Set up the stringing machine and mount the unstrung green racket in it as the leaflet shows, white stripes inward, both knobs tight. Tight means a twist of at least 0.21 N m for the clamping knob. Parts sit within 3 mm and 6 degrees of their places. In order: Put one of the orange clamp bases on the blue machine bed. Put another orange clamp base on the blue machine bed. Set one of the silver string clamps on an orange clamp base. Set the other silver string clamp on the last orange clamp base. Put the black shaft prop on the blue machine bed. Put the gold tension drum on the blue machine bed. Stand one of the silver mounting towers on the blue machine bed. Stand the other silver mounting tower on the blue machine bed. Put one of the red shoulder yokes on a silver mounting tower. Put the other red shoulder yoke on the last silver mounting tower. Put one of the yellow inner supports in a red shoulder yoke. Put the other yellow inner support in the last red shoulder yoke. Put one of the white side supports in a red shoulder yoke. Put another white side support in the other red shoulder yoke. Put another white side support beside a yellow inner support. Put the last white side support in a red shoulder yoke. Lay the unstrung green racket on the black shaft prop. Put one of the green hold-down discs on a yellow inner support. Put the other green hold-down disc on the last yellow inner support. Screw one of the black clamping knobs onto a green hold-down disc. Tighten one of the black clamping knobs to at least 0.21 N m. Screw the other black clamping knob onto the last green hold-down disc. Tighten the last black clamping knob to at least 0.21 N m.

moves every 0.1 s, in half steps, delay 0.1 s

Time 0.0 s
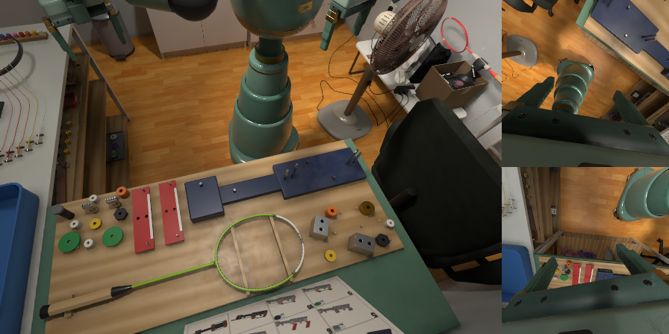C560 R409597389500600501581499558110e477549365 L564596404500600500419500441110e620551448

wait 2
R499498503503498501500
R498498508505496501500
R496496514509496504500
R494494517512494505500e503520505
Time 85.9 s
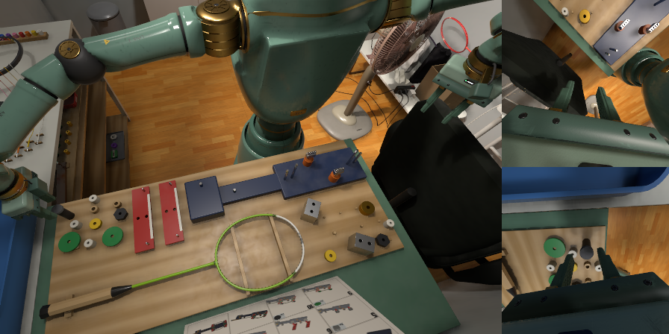C560 R372659305499600500453500588044e411587364 L616608351501600500427501568042e665551404

hold
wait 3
R500518504
R501534506
R500536504
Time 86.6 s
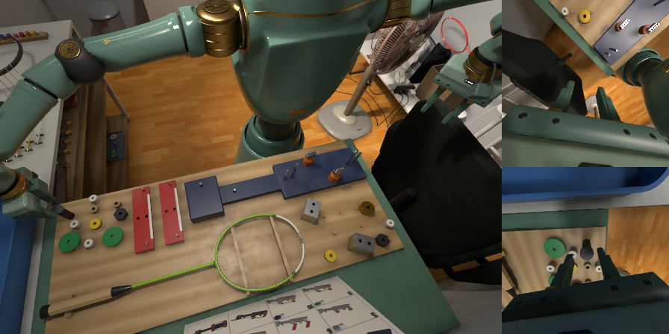C560 R372661305499600500453500588044e411587364 L616608351501600500427501568042e665551404

R500526500
R500514500
hold
hold
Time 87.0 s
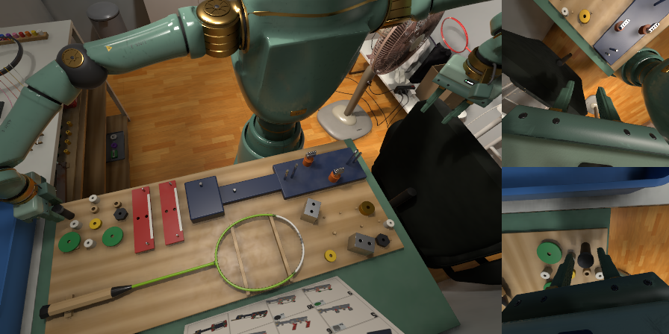C560 R372666305500600500453500588044e412588362 L616608351501600500427501568042e665551404

R500498500500500500460
R500498500500500500460
R501500502500500500465
R501500502
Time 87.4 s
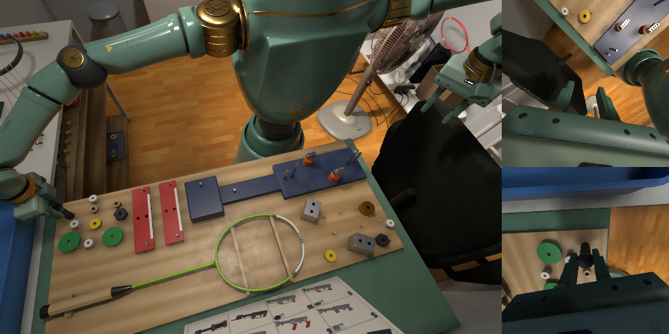C560 R372666305499600500453500588026e412588362 L616608351501600500427501568042e665551404

hold
hold
hold
R505476501
R516454504
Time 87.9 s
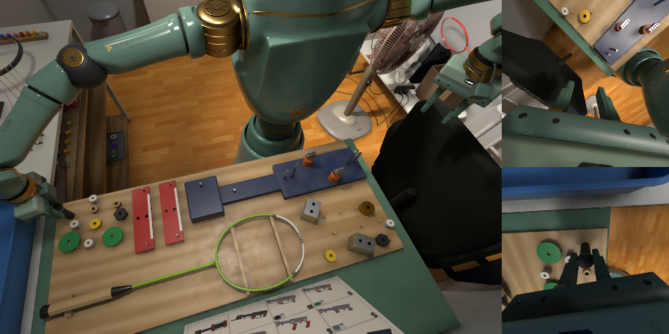C560 R373665305499600500453499588026e411588363 L616608351501600500427501568042e665551404

R549444509501500497500
R580448514
R597456516
R607468517
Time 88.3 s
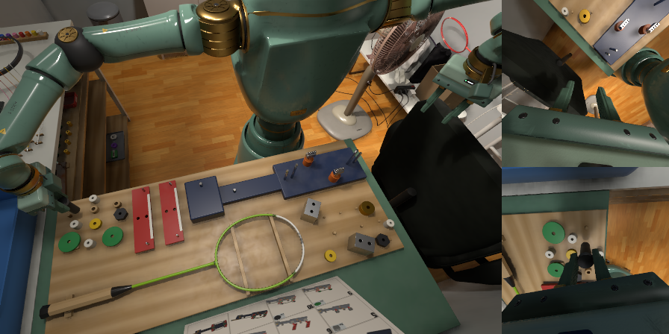C560 R386654308499600499453500588026e407586377 L616608351501600500427501568042e665551404

R612478519e490506543
R613484520
R613488520
R612490519
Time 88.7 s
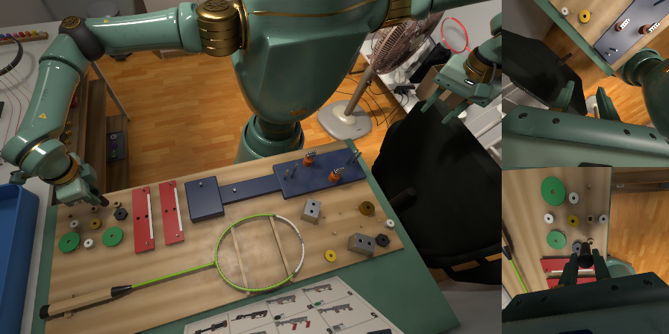C560 R409650312499600499453500588026e405586385 L616608351501600500427501568042e665551404

R614492518
R615494519e500504493
R615496519e501506486
R613494520501500497500e503504477
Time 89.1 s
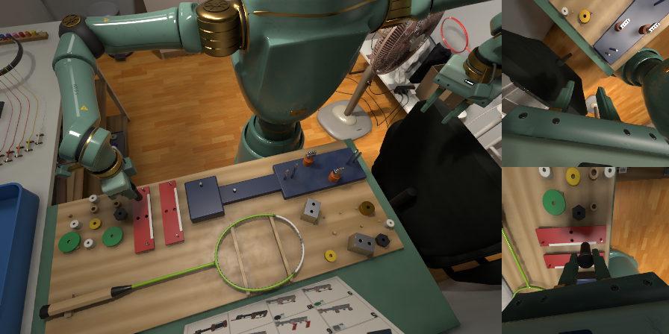C560 R432648316499600499453500588026e406587384 L616608351501600500427501568042e665551404

R615494519
R615494519
R614496518
R614496518
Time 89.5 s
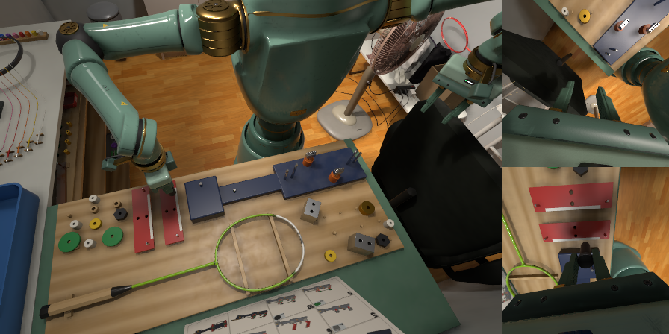C560 R455647320499600499453501589026e407586375 L616608351501600500427501568042e665551404

R615498519
R615500519
R615508519e543492406
R609516518e551488404
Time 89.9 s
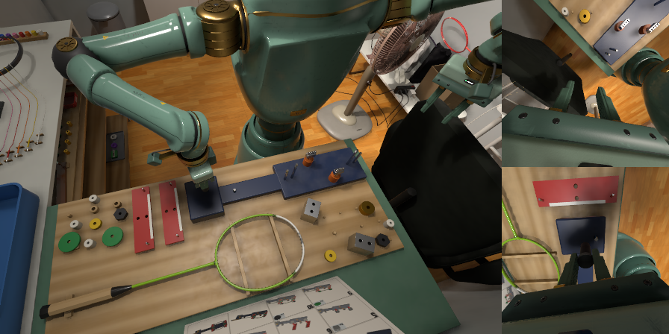C560 R479647324500600499453501588026e414584357 L616608351501600500427501568042e665551404

R587528515e549496421
R563536512
R536530510
R517516506500502500500
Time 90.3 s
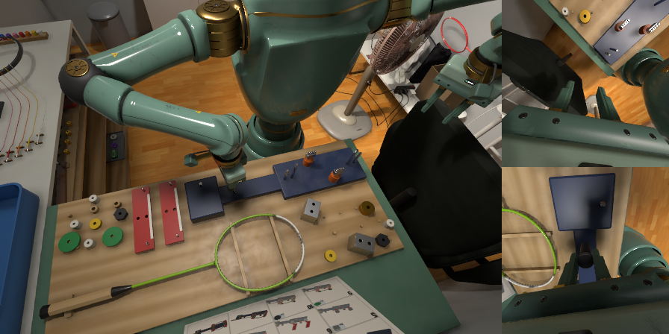C560 R493654327500600500453501588026e423585344 L616608351501600500427501568042e665551404

hold
R503502501
hold
hold
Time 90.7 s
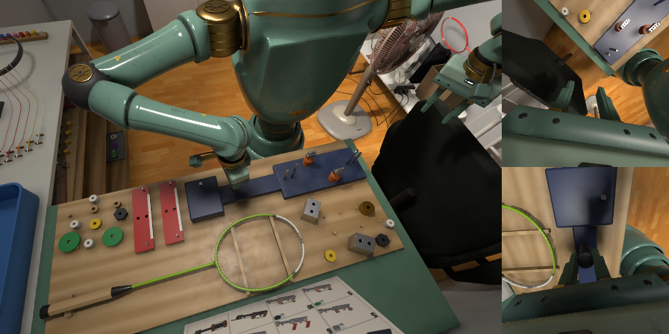C560 R493654327500600499454501589026e424585343 L616608351501600500427501568042e665551404

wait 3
R501500502
R501506502501500502500
R501510502
R501510502499500503500
R501510502
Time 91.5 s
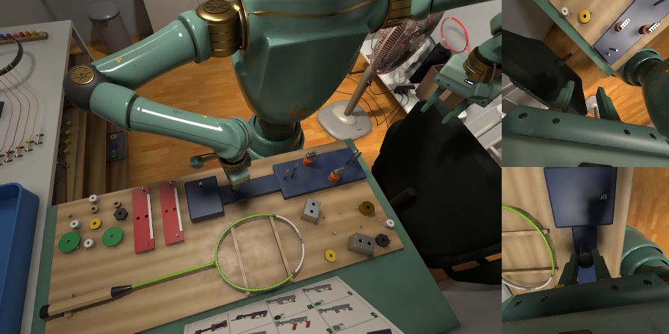C560 R494656327499600500454500589026e425586342 L616608351501600500427501568042e665551404

R500510500
R500510500
R500512500
R500512500
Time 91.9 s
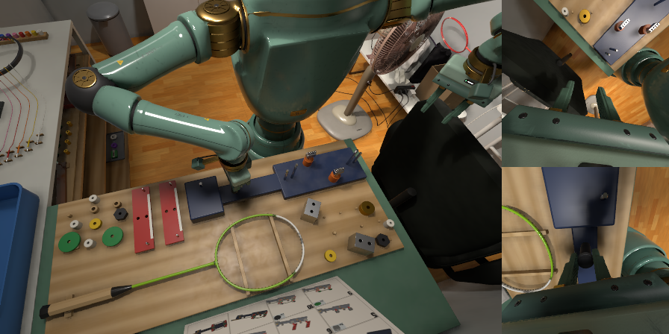C560 R494658327499600500454500589026e425587342 L616608351501600500427501568042e665551404

R500510500
R498508501
R498506501
hold
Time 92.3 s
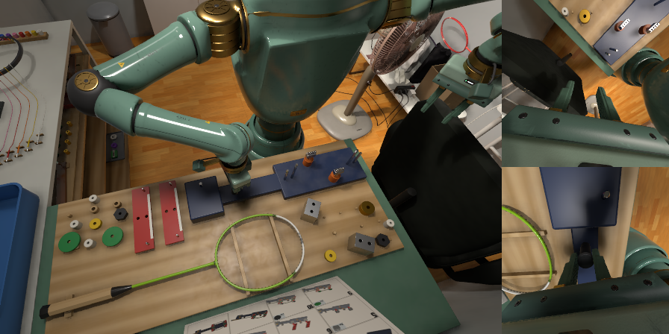C560 R494660327499600499454500589026e425587342 L616608351501600500427501568042e665551404

hold
R500500500500500500500
hold
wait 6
R500500500500500500515
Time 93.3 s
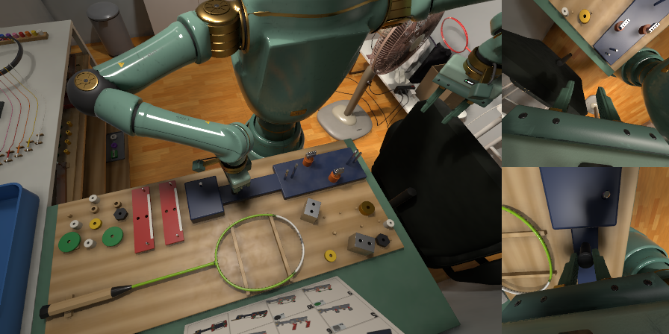C560 R494660327499600500454500589026e425587342 L616608351501600500427501568042e665551404

hold
R501498502
R499478503
R503454501
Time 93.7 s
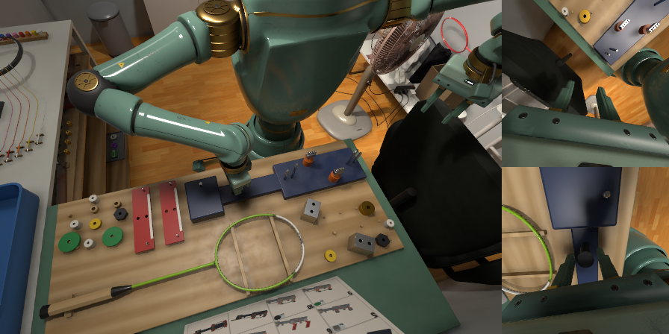C560 R494659327499600500454500589041e425587342 L616608351501600500427501568042e665551404

R525446499499502498500
R555454496
R585470491500506500500
R601488488500508500500
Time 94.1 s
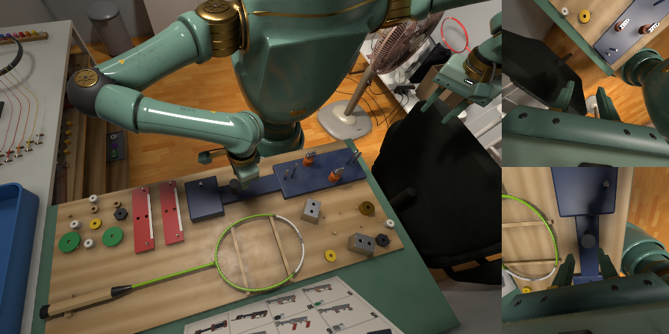C560 R504649326499600499456501590041e432584335 L616608351501600500427501568042e665551404

R609502488500510500500e602502428
R609508488500510500515
R609510488499512498500
R609514488501512497500
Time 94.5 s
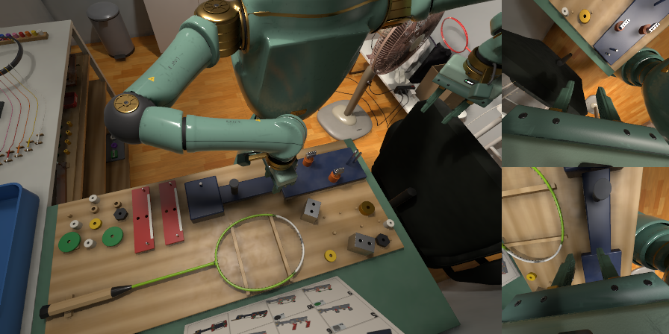C560 R526650324499600499463500593041e455585321 L616608351501600500427501568042e665551404

R609516488501512497500
R610516487499512498500
R609518488499510498500
R609518488499510498500
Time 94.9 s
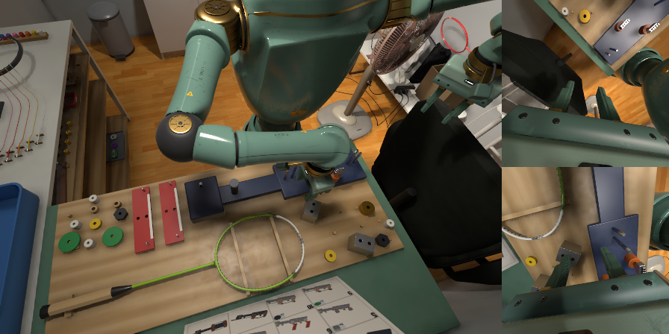C560 R549654322499600500471499596056e477590316 L616608351501600500427501568042e665551404

R609518488499512498500
R608516487498512497500
R608520487498512497500
R606524488499510498500
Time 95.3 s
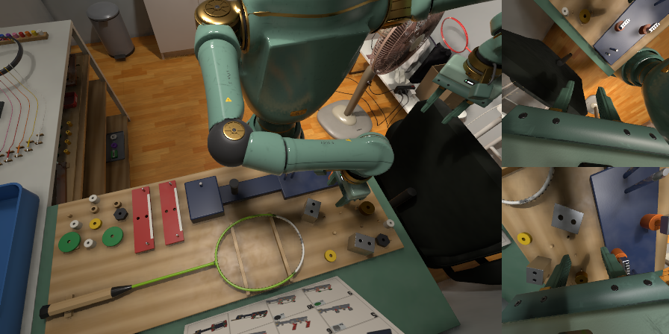C560 R572658320500600501479499598056e499593318 L616608351501600500427501568042e665551404

R606530488497510499500
R601534488496510498500
R581542488498508497500
R557546490
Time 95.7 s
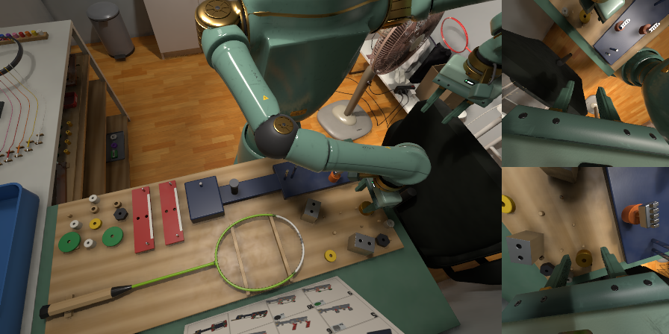C560 R593665318500600501486499599056e521598327 L617608351501600500427501568042e665551404

R531536494497502499500
R516522495
hold
hold
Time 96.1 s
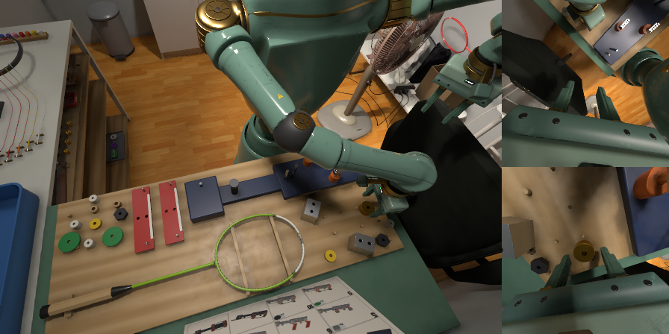C560 R597670318500600500487500599056e527601332 L617608351501600500427501568042e665551404

R499500498499500498500
hold
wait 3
R498500501
R498504501
